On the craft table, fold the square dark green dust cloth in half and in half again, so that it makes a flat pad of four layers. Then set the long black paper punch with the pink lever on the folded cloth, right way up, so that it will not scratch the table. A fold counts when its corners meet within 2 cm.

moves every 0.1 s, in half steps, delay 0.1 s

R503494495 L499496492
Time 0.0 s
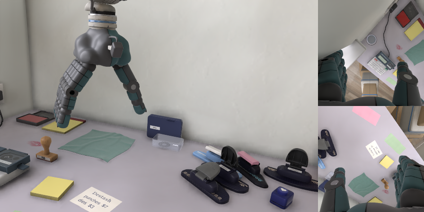C517 R469548399500600500410500457156t500404681i543593684m514593684r486593684l457593684e536464354 L337516437499600500590501544156t500597680i543407683m514407683r486407683l457407683e337472356

R497496509502504500500t500506500i500494500m500494500r500494500l500494500 L505498491502502498500
R488498528504508501500t500511500i500489500m500489500r500489500l500489500 L511498492501506496500
R480500552506514501500t500511500i500489500m500489500r500489500l500489500 L519500493501508492500
R473502571506520501500t500510499i500489500m500489500r500489500l500489500 L521498495502508490500
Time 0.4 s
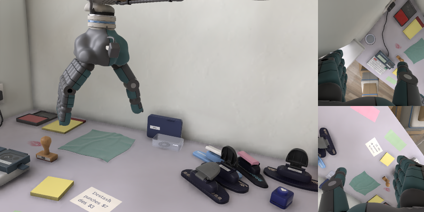C517 R466549408499600503407500464142t500414681i543582684m514582684r486582684l457582684e534481355 L340516437503600500592497540156t500597680i543407683m514407683r486407683l457407683e337472356

R464506578508524501500t500509499i500489500m500489500r500489500l500489500 L523500492504510489500
R460506581508524501500t500510499i500489499m500489499r500489499l500489499 L525498490504512489500
R460502581510524500500t500510499i500490499m500490499r500490499l500490499 L529496489502512488500
R462502583510524502500t500510500i500489500m500489500r500489500l500489500 L529496489502512486500
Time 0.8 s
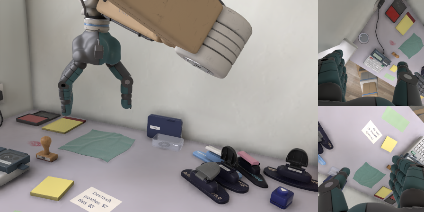C517 R459551424499600507402500480121t500424681i543570683m514570683r486570683l457570683e517509363 L345517437511599502594489533156t500597680i543407683m514407683r486407683l457407683e337476355

R464500582510524502500t500511500i500488500m500488500r500488500l500488500 L531494489504514485500
R466498582510524500500t500511500i500488500m500488500r500488500l500488500 L533494489506514485500
R466494580506526499500t500511500i500488500m500488500r500488500l500488500 L533494489504514485500
R467492574500524500500t500511500i500488500m500488500r500488500l500488500 L530494487504514485500
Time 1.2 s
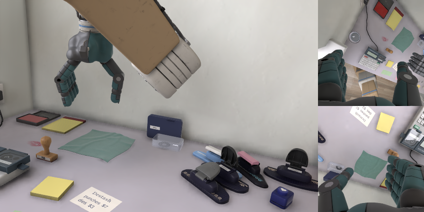C517 R451551443499599512400500498096t500435681i543556684m514556684r486556684l457556684e498517374 L352516436522598504595478522156t500597680i543407683m514407683r486407683l457407683e337480355

R469488572496524501500t500511500i500488500m500488500r500488500l500488500 L530492487504514487500
R470486569496524501500t500511500i500488500m500488500r500488500l500488500 L530492487506514487500
R472484569496524501500t500511500i500488500m500488500r500488500l500488500 L528490488506514487500
R470484569496524501500t500511500i500488500m500488500r500488500l500488500 L526492486504514487500
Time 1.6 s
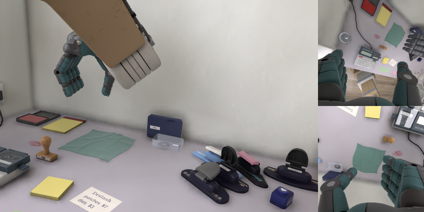C517 R445550458500600506401499516071t500446681i543542684m514542684r486542684l457542684e481514386 L359515435531595505594468511156t500597680i543407683m514407683r486407683l457407683e337484354

R470482569496524501500t500512500i500488500m500488500r500488500l500488500 L524490486504512487500
R470482569496524501500t500512500i500489500m500489500r500489500l500489500 L522490486504512489500
R475484559496522501500t500512500i500495500m500495500r500495500l500495500 L518490487503510491500
R482486543498516500500t500512500i500496500m500496500r500496500l500496500 L514492488503508491500
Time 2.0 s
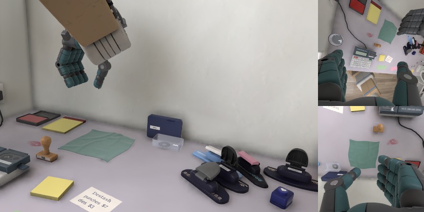C517 R439547473500600500406500533046t500458681i543529684m514529684r486529684l457529684e465504397 L364514433539592504592461502156t500597680i543407683m514407683r486407683l457407683e337486353

R492490526502510500500t500504500i500499500m500499500r500499500l500499500 L510492488503506493500
Rt500508498i500495499m500495499r500495499l500495499 L505494491
Rt500504500i500499500m500499500r500499500l500499500
Rt500506500
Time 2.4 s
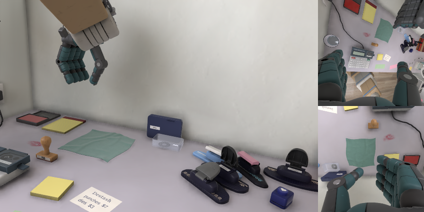C517 R438546477500600500407500537035t500466680i543527683m514527683r486527683l457527683e462500399 L365513432542591504591458499156t500597680i543407683m514407683r486407683l457407683e337487353

Rt500504499i500499500m500499500r500499500l500499500
R497498496500500500500t500502500i500501500m500501500r500501500l500501500 L497502494
R497510496t500502500e485500508 L499512494e499496506
R499524496e487518508 L499526494e499510506
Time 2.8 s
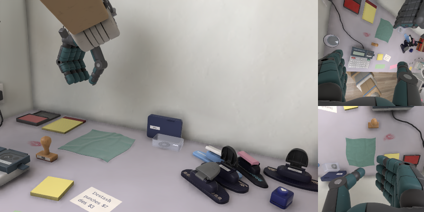C517 R437548477500600500407500537033t500468680i543527683m514527683r486527683l457527683e462501399 L365514433542591504591458499156t500597680i543407683m514407683r486407683l457407683e337488353

R501538494e489530506 L501538494e499522506
R499544496e487532506 L501546496e501528504
R499540496e487532506 L499542496e499526506
R499536494e487532508 L499538494e497526507
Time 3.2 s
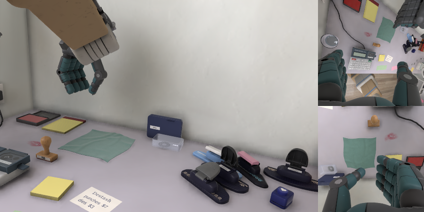C517 R438558477500600500407500537033t500469680i543528683m514528683r486528683l457528683e462510399 L365525433542591504591458499156t500597680i543407683m514407683r486407683l457407683e337497353

R499532494e489530508 L499534492500500500500e497524507
R499532496e487528508 L499532494e499522506
R501532496e487528508 L499534494e497522509
R499534496e489530508 L499536494e499524506
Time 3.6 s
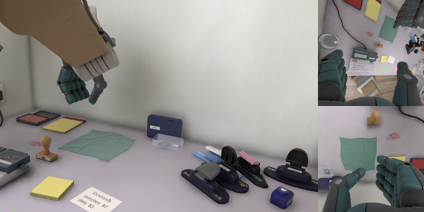C517 R438567477500600500407500537033t500469680i543528683m514528683r486528683l457528683e462519399 L365534432542591504591458499156t500597680i543407683m514407683r486407683l457407683e337506353

R499532496e489530508 L499532494e499524508
R499532496e489530508 L499532494e497524509
R499532496e489530508 L499534494e499526508
R499532496e489532508 L501536496e499526508
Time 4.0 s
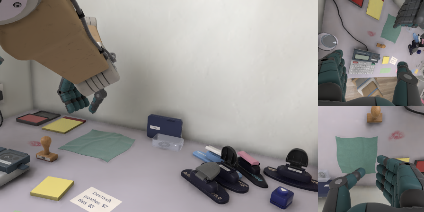C517 R438576477500600500407500537033t500469680i543528683m514528683r486528683l457528683e463528399 L365542432542591504591458499156t500597680i543407683m514407683r486407683l457407683e337515353

R501532494e489534508 L501534496e497528509
R501526496e491530509 L499526494e497524509
R499512496e489520510 L499512494e495512509
hold
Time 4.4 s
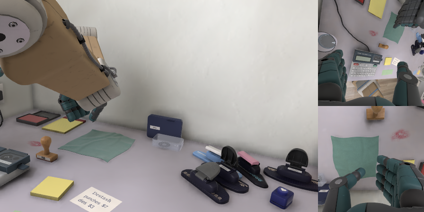C517 R438581477500600500407500537033t500469680i543528683m514528683r486528683l457528683e463536400 L365548432542591504591458499156t500597680i543407683m514407683r486407683l457407683e336524354

hold
hold
hold
hold
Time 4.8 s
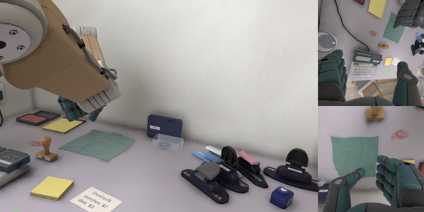C517 R438581477500600500407500537033t500469680i543528683m514528683r486528683l457528683e463536400 L365547432542591504591458499156t500597680i543407683m514407683r486407683l457407683e336523354

R493518493
R488538490500502498500
R486550488
R488548490
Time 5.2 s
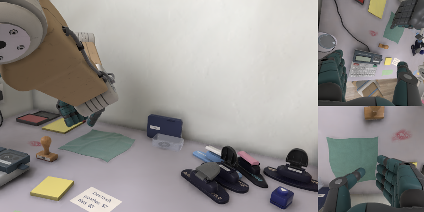C517 R436588476501600499407501538033t500469680i543528683m514528683r486528683l457528683e461540399 L365547432542591504591458499156t500597680i543407683m514407683r486407683l457407683e336524354

R493544491
R497532494
R499514496
hold
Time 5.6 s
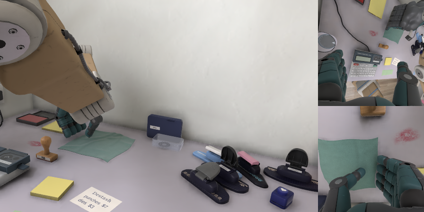C517 R435596475501600499407501538033t500469680i543528683m514528683r486528683l457528683e460543397 L365547432542591504591458499156t500597680i543407683m514407683r486407683l457407683e336524354

hold
R499496496
R499500496
R499502496
R499504496
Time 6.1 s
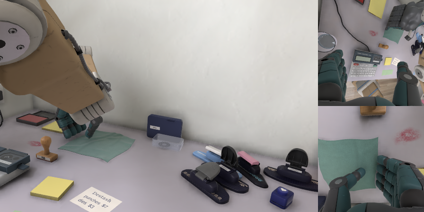C517 R435597475501600500407501537033t500469680i543528683m514528683r486528683l457528683e460543397 L365547432542591504591458499156t500597680i543407683m514407683r486407683l457407683e336524354

R499504496
R501502494
R501502494
R499502496
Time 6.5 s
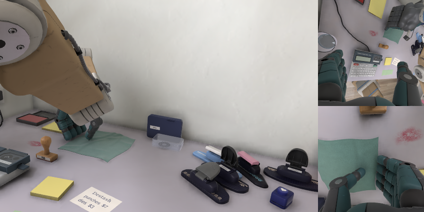C517 R435598475501600500407501537033t500469680i543528683m514528683r486528683l457528683e460544396 L365547432542591504591458499156t500597680i543407683m514407683r486407683l457407683e336524354

R499504496
R499502496
R499504496
hold
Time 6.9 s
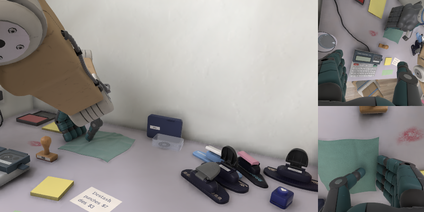C517 R435599475501600500407501537033t500469680i543528683m514528683r486528683l457528683e460544396 L365547432542591504591458499156t500597680i543407683m514407683r486407683l457407683e336524354

hold
hold
Rt500504500i500495500m500495500r500495500l500495500
R499504496500500500500
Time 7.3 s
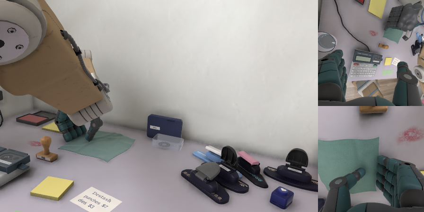C517 R435599475502600500407502538031t500470680i543527683m514527683r486527683l457527683e460543396 L365547432542591504591458499156t500597680i543407683m514407683r486407683l457407683e336523354

R499504496500500498500t500504500i500495500m500495500r500495500l500495500
Rt500504500i500495500m500495500r500495500l500495500
R501504494t500504500i500495500m500495500r500495500l500495500
Rt500504500i500495500m500495500r500495500l500495500
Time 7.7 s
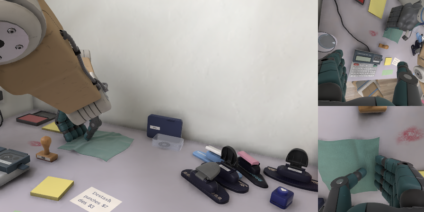C517 R434599476502600499407502537021t500474680i543521683m514521683r486521683l457521683e459543397 L365547432542591504591458499156t500597680i543407683m514407683r486407683l457407683e336523354

Rt500504500i500495500m500495500r500495500l500495500
Rt500504500i500495500m500495500r500495500l500495500
Ri500495500m500495500r500495500l500495500
Rt500504500i500495500m500495500r500495500l500495500
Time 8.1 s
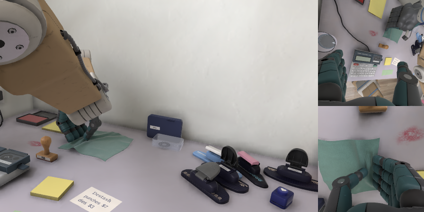C517 R435599476502600499407502537012t500477680i543515683m514515683r486515683l457515683e459543397 L365547432542591504591458499156t500597680i543407683m514407683r486407683l457407683e336523354

Ri500495500m500495500r500495500l500495500
Rt500503500i500495500m500495500r500495500l500495500
Rt500503501i500495500m500495500r500495500l500495500
Rt500503501i500496500m500496500r500496500l500496500
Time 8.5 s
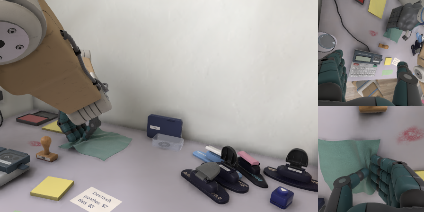C517 R435599476502600499407503537002t500481680i543508683m514508683r486508683l457508683e459543397 L365547432542591504591458499156t500597680i543407683m514407683r486407683l457407683e336523354

Rt500503500i500495500m500495500r500495500l500495500
Rt500504500i500495500m500495500r500495500l500495500
Rt500504500
hold
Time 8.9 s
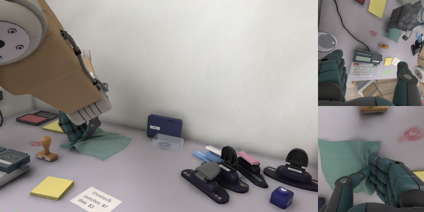C517 R435599476503600499407503537000t500484680i543504684m514504684r486504684l457504684e459543397 L365547432542591504591458499156t500597680i543407683m514407683r486407683l457407683e336523354

Rt500503499m500498499r500498499
Rt500514494i500494497m500494497r500494497l500494497
Rt500523488i500489495m500489495r500489495l500489495
Rt500526486i500488494m500488494r500488494l500488494
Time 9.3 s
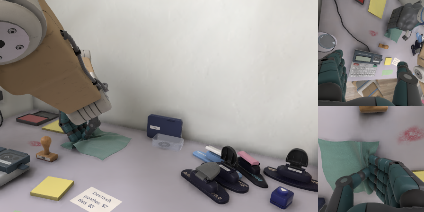C517 R435599476503600499407503537000t500486679i543503683m514503683r486503683l457503683e459543397 L365547432542591504591458499156t500597680i543407683m514407683r486407683l457407683e336523354

R499504494
hold
R501496494500502502500
R505478491501502504500
R511460490501500506500
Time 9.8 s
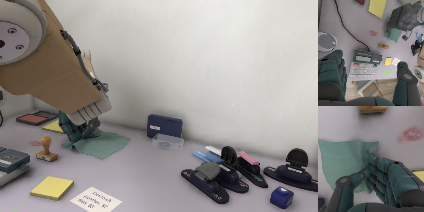C517 R435599475501600499408502538000t500486679i543502683m514503683r486503683l457502683e460543396 L365548433542591504591458499156t500597680i543407683m514407683r486407683l457407683e336523354

R521452489
R528456486
R538466482
R544480481
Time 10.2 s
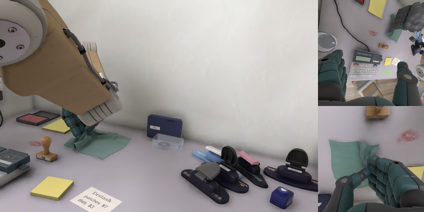C517 R440590473499600500407499538000t500486679i543502683m514503683r486503683l457502683e468543396 L365547432542591504591458499156t500597680i543407683m514407683r486407683l457407683e336524354

R548496481
R545510479
R540522482
R530528485
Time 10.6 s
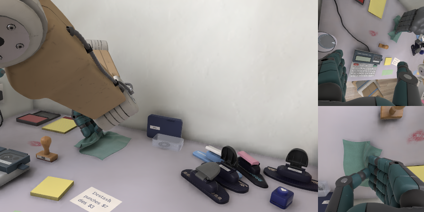C517 R450591470499600500407499538000t500486679i543502683m514503683r486502683l457502683e478545392 L365547432542591504591458499156t500597680i543407683m514407683r486407683l457407683e336524354

R517532489
R507526493
R501512496
hold
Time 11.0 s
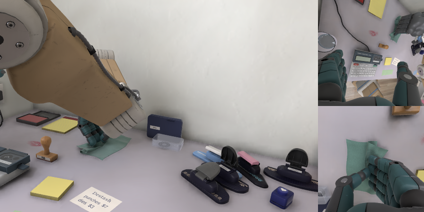C517 R453598468499600499407499538000t500486679i543502683m514503683r486502683l457502683e479547390 L365547432542591504591458499156t500597680i543407683m514407683r486407683l457407683e336524354

hold
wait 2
R499494496
R499492494
hold
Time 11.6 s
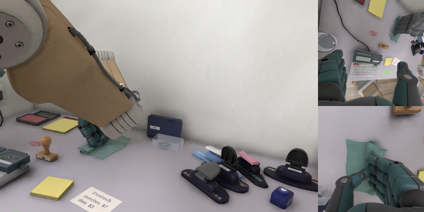C517 R453598468499600500407499538000t500486679i543502683m514503683r486502683l457502683e479547390 L365547432542591504591458499156t500597680i543407683m514407683r486407683l457407683e336524354

hold
hold
R503494495t500521490i500492496m500492496r500492496l500492496
R505494493t500509496i500503499m500503499r500503499l500503499
R507494493t500494500i500514500m500513500r500513500l500514500
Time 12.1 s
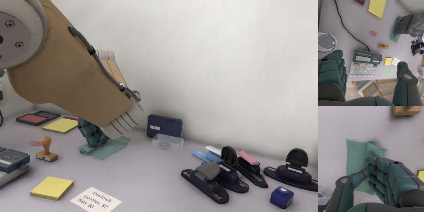C517 R454598468499600500407499538000t500486678i543504683m514504683r486504683l457504683e480547389 L365547432542591504591458499156t500597680i543407683m514407683r486407683l457407683e336524354

R507492493t500488502i500514500m500520502r500520502l500514500
R507488495t500486503i500516501m500516501r500516501l500516501
R505482495t500490502
R503470495
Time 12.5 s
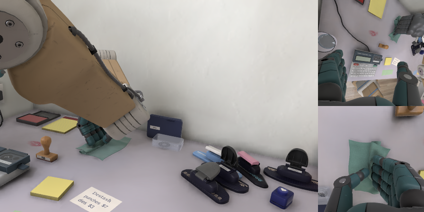C517 R455597467499600500408499538016t500478680i543520684m514520684r486520684l457520684e482546389 L365547432542591504591458499156t500597680i543407683m514407683r486407683l457407683e336524354

R499458496
R499454496
R499460496
R500476498
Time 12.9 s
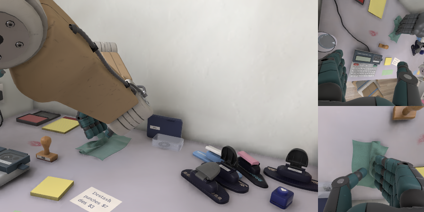C517 R456588467499600500407499538022t500474680i543523684m514523684r486523684l457523684e483543390 L365547432542591504591458499156t500597680i543407683m514407683r486407683l457407683e336524354

hold
hold
hold
R499494496500482500500t500503500i500497500m500497500r500497500l500497500
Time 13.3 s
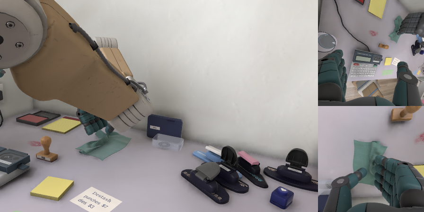C517 R456587467499600499408499538023t500474680i543523684m514523684r486523684l457523684e483543391 L365548432542591504591458499156t500597680i543407683m514407683r486407683l457407683e336524354

R497494496502462500500t500505500i500495500m500495500r500495500l500495500
R498492498502440500500i500495500m500495500r500495500l500495500
R498490498500420500500t500505500i500495500m500495500r500495500l500495500
R496490499500410500500t500505500i500495500m500495500r500495500l500495500
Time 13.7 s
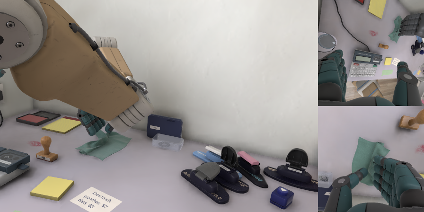C517 R455587467499600500400499504014t500478680i543518684m514518684r486518684l457518684e483543391 L365547432542591504591458499156t500597680i543407683m514407683r486407683l457407683e336524354

R496490499502404500500t500505500i500495500m500495500r500495500l500495500
R498490498502402500500t500505500i500495500m500495500r500495500l500495500
R498488498502402500500t500505500i500495500m500495500r500495500l500495500
R498490498502402500500t500505500i500495500m500495500r500495500l500495500
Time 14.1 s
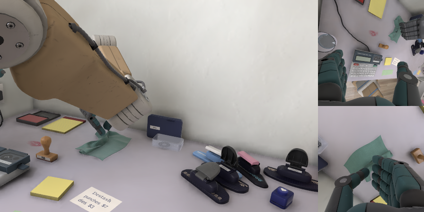C517 R455585468500600500430500429002t500483680i543512684m514512684r486512684l457512684e482542392 L365547432542591504591458499156t500597680i543407683m514407683r486407683l457407683e336524354

R498490498502402500500t500505500i500496500m500496500r500496500l500496500
R496490499500402500500t500505500i500497500m500497500r500497500l500497500
R496488499500402500500t500506498i500497499m500497499r500497499l500497499
R496490499502402500500t500515493i500493497m500493497r500493497l500493497
